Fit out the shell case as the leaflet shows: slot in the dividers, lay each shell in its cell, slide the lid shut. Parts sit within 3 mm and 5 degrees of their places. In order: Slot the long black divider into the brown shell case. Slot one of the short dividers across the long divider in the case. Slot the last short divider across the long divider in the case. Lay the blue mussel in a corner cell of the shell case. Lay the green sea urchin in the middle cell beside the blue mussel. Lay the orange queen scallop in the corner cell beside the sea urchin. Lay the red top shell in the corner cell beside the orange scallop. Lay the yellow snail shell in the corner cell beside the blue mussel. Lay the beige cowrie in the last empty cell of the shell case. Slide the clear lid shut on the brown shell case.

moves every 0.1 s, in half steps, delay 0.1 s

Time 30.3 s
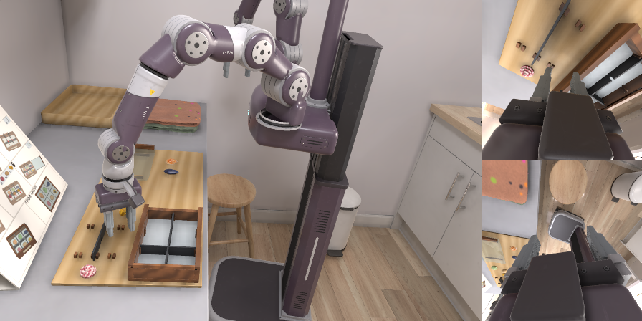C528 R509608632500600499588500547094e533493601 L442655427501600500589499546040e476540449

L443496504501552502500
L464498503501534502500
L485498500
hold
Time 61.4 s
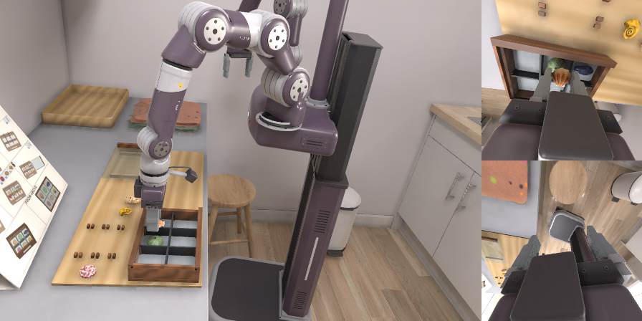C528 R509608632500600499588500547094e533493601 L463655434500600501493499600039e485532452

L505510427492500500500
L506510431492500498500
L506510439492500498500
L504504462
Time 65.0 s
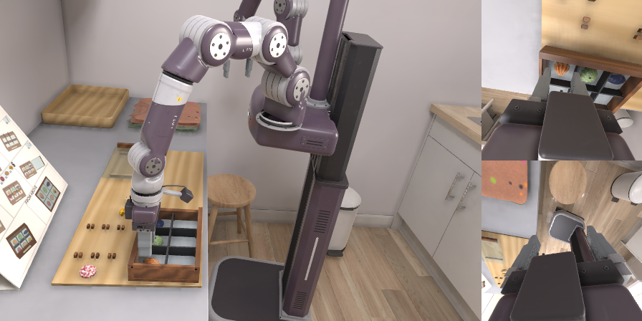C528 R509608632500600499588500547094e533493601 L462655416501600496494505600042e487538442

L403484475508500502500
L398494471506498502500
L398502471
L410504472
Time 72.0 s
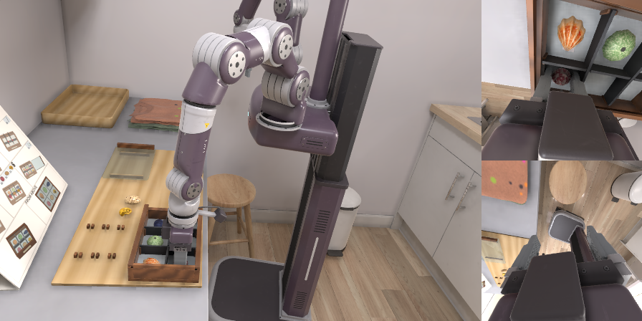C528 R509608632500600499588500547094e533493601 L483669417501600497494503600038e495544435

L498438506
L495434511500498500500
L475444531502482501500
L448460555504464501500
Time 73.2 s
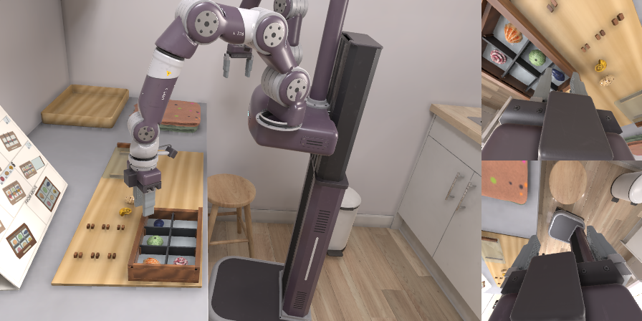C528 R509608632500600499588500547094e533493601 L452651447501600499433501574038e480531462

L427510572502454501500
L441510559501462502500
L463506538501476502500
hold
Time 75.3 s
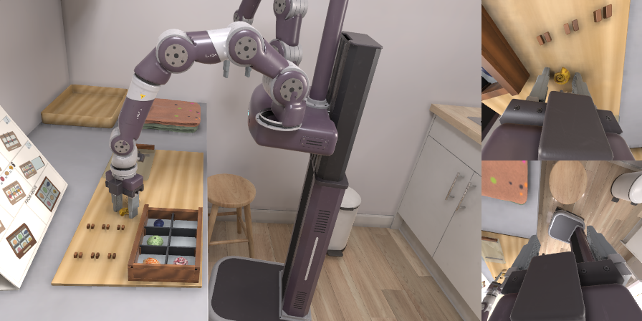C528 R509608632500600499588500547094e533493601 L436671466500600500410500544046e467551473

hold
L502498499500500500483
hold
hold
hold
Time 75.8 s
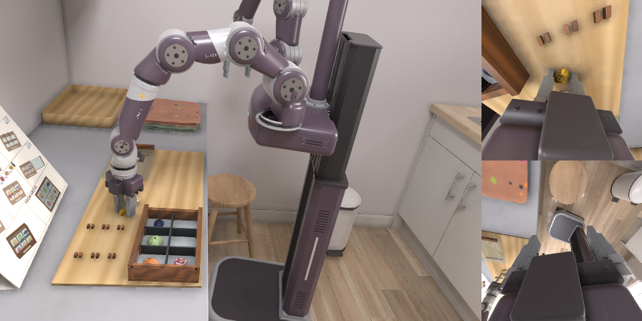C528 R509608632500600499588500547094e533493601 L436671466500600500410500544031e467552473

L502484501
L502460501
L502442501
L506434500
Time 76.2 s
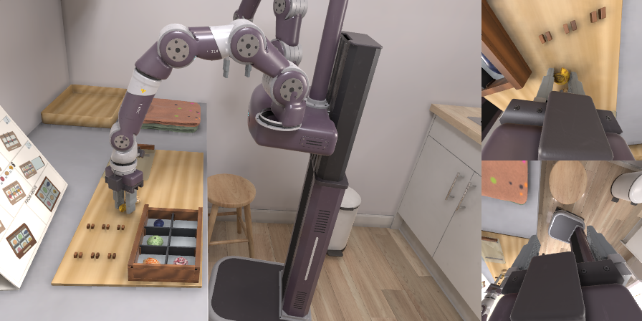C528 R509608632500600499588500547094e533493601 L436666466500600500410500544031e468548473

L527440493500494500500
L556450482500482500500
L583466474500472500500
L599480470501466498500
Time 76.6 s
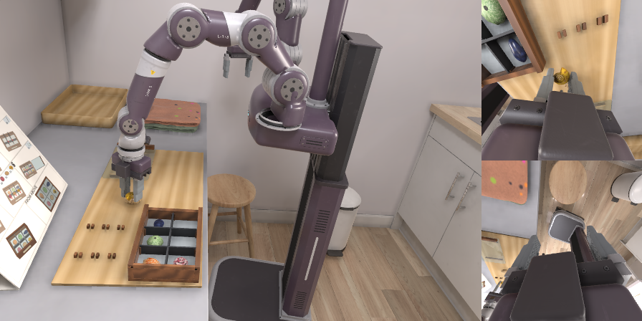C528 R509608633500600499588500547094e533493601 L443655464499600500407499536031e473536472

L608492468501464498500
L608500466501464498500
L603508469501468498500
L594514473501470498500
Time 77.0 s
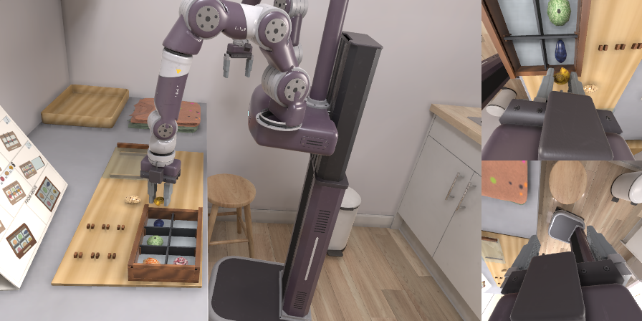C528 R509608632500600499588500547094e533493601 L464653457499600500401499512031e482529466

L578516477501474498500
Re499500502 L563518481501478496500e525514476
L544516489501486496500e517514482
L524508496e504506491
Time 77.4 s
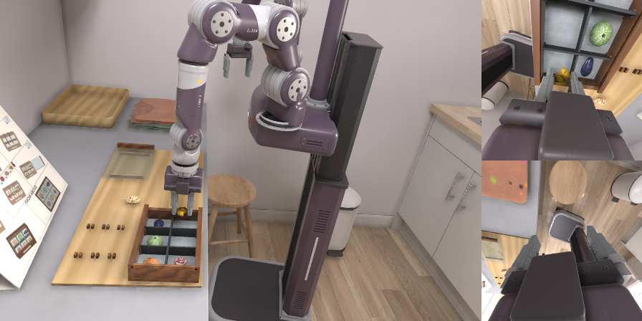C528 R509608632500600499588500547094e533493601 L479657453501600501400501495031e488530460

L507502498498498499500e499502496
Le498500499
hold
L502498501
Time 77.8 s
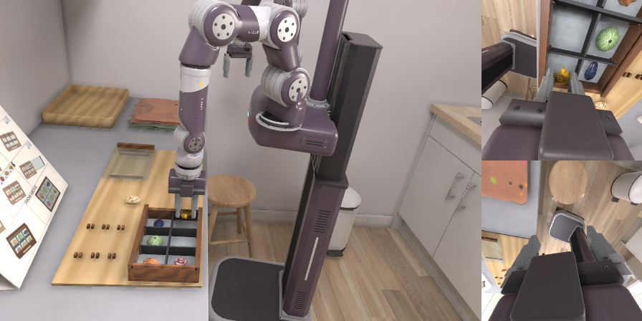C528 R509608632500600499588500547094e533493601 L481658453501600500400501493031e489531458

hold
hold
hold
L500516500500502500500
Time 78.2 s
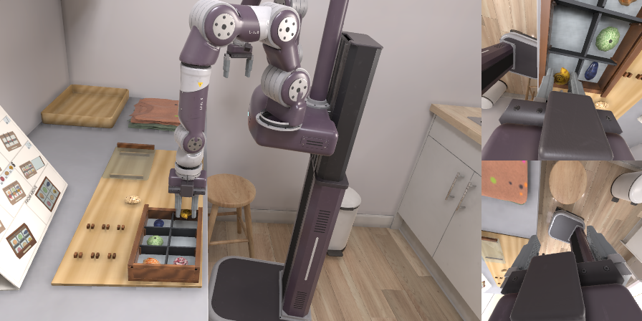C528 R509608632500600499588500547094e533493601 L481658453501600500400501493031e489531459

Re499500502 L498534499500504500500e498536501
Re499500504 L498544499e499546502
L500542500
L502534501
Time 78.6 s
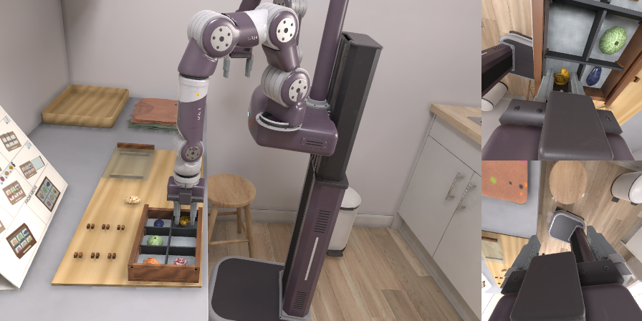C528 R509608632500600499588500547094e533493601 L480665453502600501400502495031e489537459

L502522501
hold
L502502501
hold
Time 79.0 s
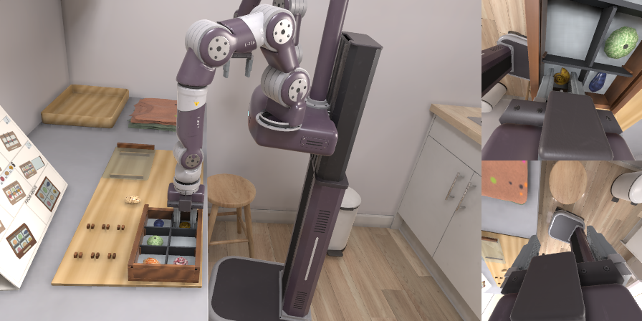C528 R509608632500600499588500547094e533493601 L481669453501600501400501495031e488542458

hold
Re498500499 L500500500500500500506e512502509
Le512504509
hold
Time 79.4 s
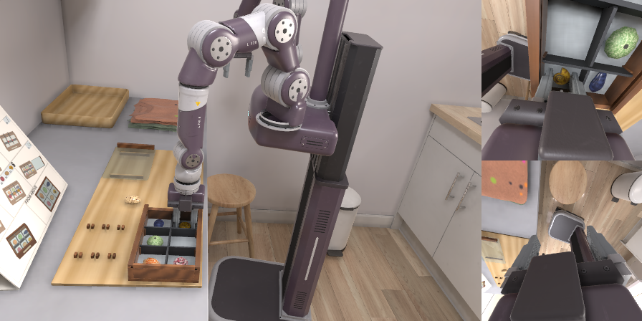C528 R509608632500600499588500547094e533493601 L480669453501600500400501495037e489542459

hold
L500496500
L500472500
L500446500
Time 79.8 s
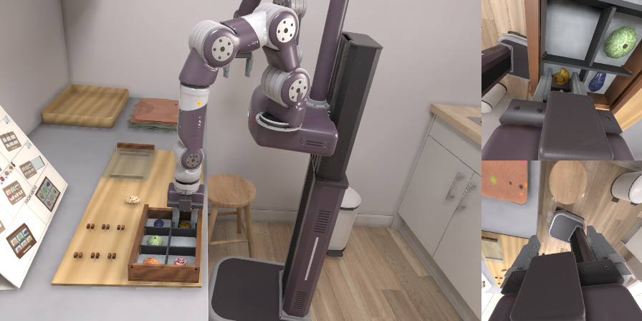C528 R509608632500600499588500547094e533493601 L480668453501600500400501495037e490542459

L497434503500504500500
L490436508500510500500
L467452522500532500500
L443470537500556500500
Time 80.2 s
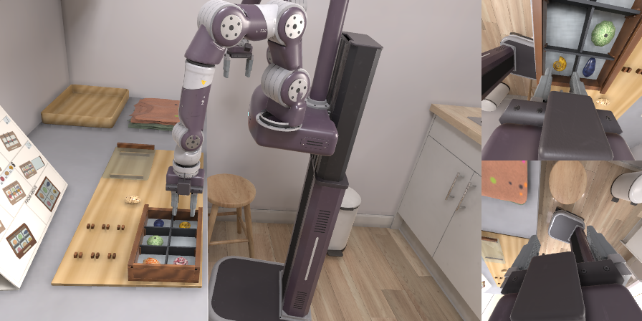C528 R509608632500600499588500547094e533493601 L478655454501600500400501501037e493531462

L424480546500570500500
L416484550502574501500
L416490552502574501500
L420496551501572502500
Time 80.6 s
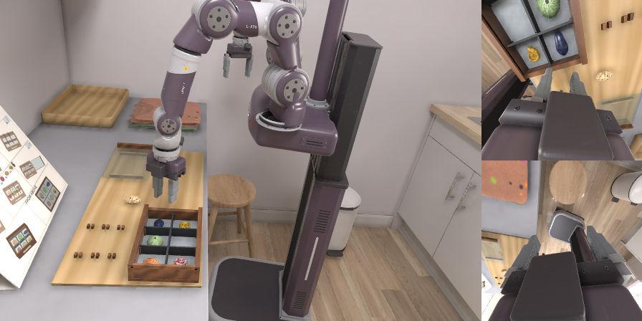C528 R509608632500600499588500547094e533493601 L463652463501600499412501548037e488529471

L425500549501574502500
L431502544502574501500
L433504542502574501500
L433506542501572502500
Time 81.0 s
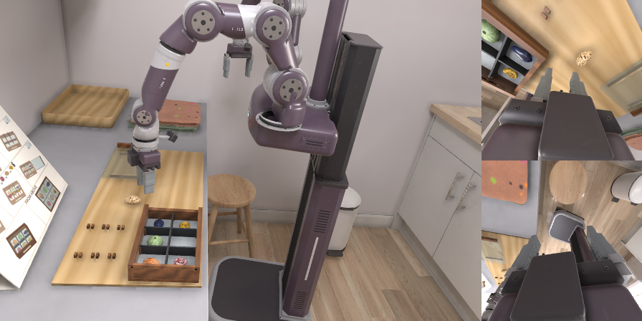C528 R509608633500600499588500547094e533493601 L447652473501600500448501586037e481533478

L440506540499562502500
L450506532499548502500
L473504518501528502500
hold
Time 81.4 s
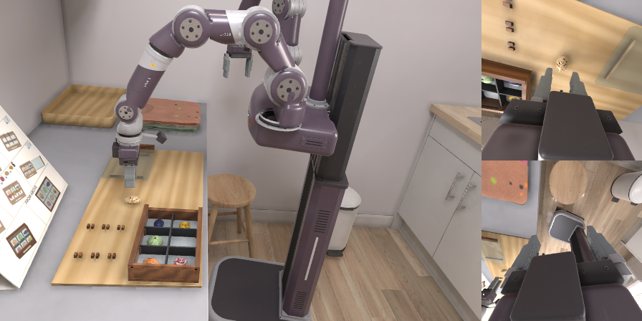C528 R509608633500600499588500547094e533493601 L435654480501600499487501599037e475538483

hold
L502498499500500500500
hold
hold
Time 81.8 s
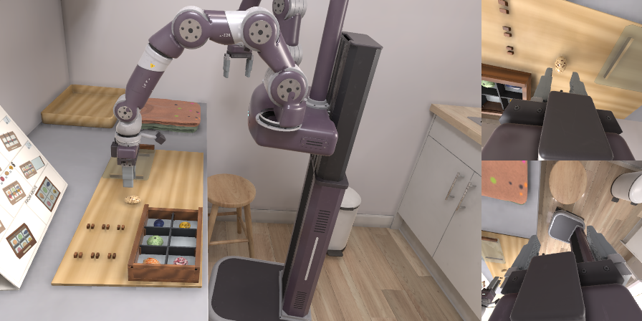C528 R509608632500600499588500547094e533493601 L435654480500600500489500599037e475539483

L509528498500490500509
L515554498500484500500
L513566497500486500500
L507560498
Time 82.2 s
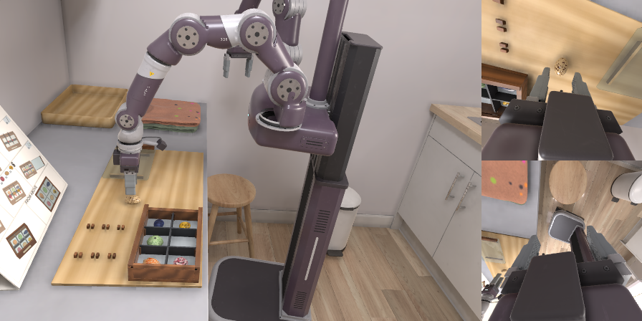C528 R509608633500600499588500547094e533493601 L436661480501600500482500598046e473543483

L504548499
L502532499499498502500
L501516498
hold
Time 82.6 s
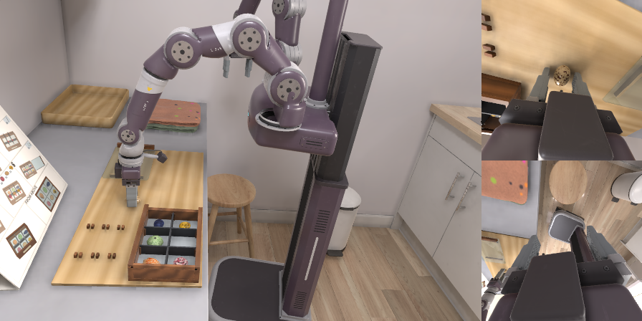C528 R509608633500600499588500547094e533493601 L437671480500600500479500598046e471551483

hold
L502498501
L502498501500500500482
hold
hold
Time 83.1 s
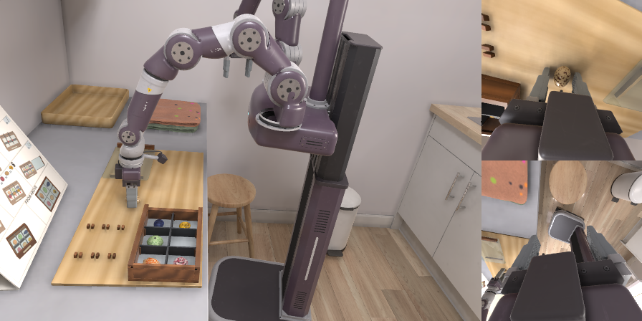C528 R509608633500600499588500547094e533493601 L437671480500600500479500598045e471552483

hold
L502494499
L502472501
L502446499
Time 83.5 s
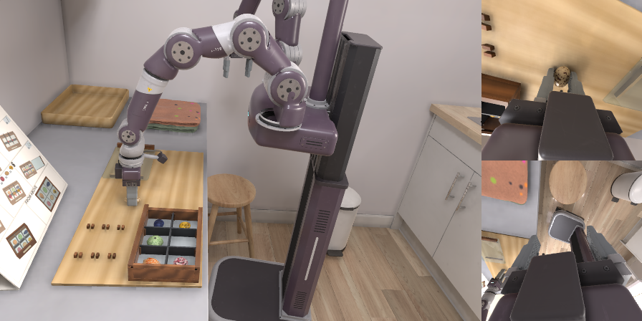C528 R509608633500600499588500547094e533493601 L437670480500600500479501598031e471552483

L505432497502504501500
L513434489502510501500
L531448469500532500500
L549462449498554499500
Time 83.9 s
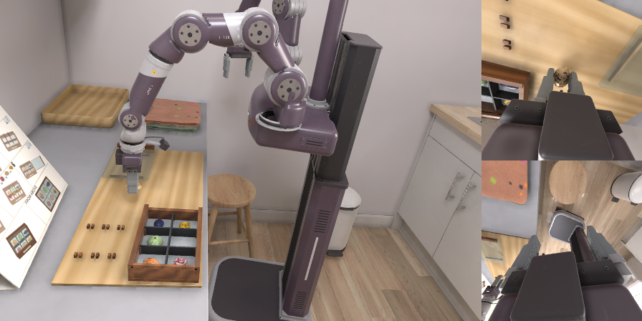C528 R509608633500600499588500547094e533493601 L438657478499600500485500599031e475541482

L562474436499568498500
L568482429499574498500
L568490429498576499500
L566496430498574499500
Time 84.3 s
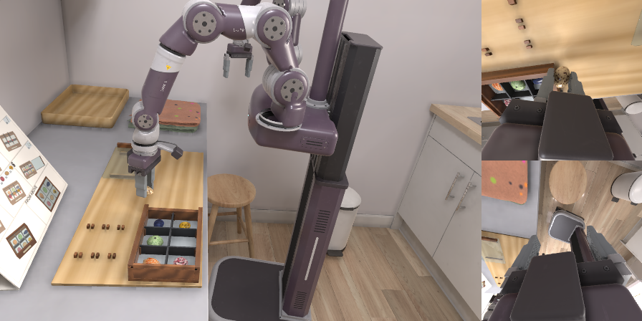C528 R509608632500600499588500547094e533493601 L451652465500600500533500594031e482533475

L566500430498574499500
L568506431498574499500
L568508429496574499500
L570508430496574499500
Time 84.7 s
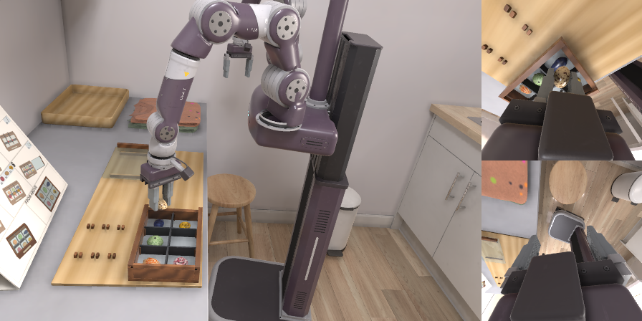C528 R509608632500600499588500547094e533493601 L465653452499600501577500564031e488530465

L565510434499570498500
L557514441499564498500
L550516451499554498500
L539516461499542498500
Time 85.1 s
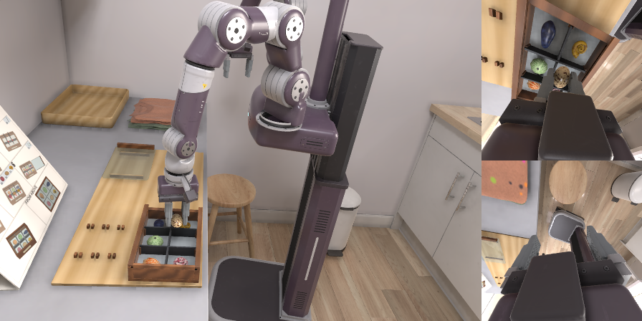C528 R509608632500600499588500547094e533493601 L477655439500600501598500521031e495531454

L523510477499524498500
L509502490498510499500
L502498499
L502498501498500499500
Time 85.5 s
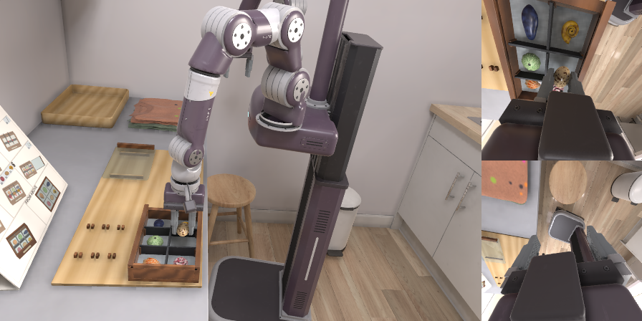C528 R509608632500600499588500547094e533493601 L481657435501600501600499506031e497533450

hold
hold
L502516499500496500500
L504534499500494500500
